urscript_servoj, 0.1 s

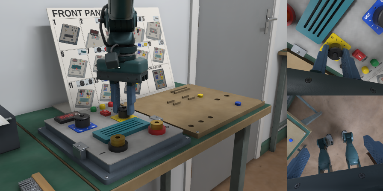R joints 113 26 -91 99 -68 95 -105, 412 -63 270, 0 0 -100, 0 -100 0, 110. L joints 39 107 -66 107 96 -62 -29, 278 541 43, 0 0 -100, 51 86 0, 26. Torso joints 366. Base. Camera -338 581 269, 94 -14 -30, -15 -99 -1
servoj([1.9762, 0.4479, -1.5903, 1.7354, -1.1835, 1.6634, -1.8390]) # right
rq_move(0) # right
servoj([0.6734, 1.8636, -1.1449, 1.8721, 1.6747, -1.0759, -0.5008]) # left
rq_move(194) # left
set_torso([0.366])
set_base([0.000, 0.000, 0.0000])

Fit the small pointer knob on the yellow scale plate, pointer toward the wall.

servoj([1.9764, 0.4490, -1.5901, 1.7372, -1.1837, 1.6629, -1.8387]) # right
servoj([0.6757, 1.8667, -1.1395, 1.8711, 1.6790, -1.0841, -0.5056]) # left
rq_move(254) # left
set_base([0.000, 0.000, 0.0002])
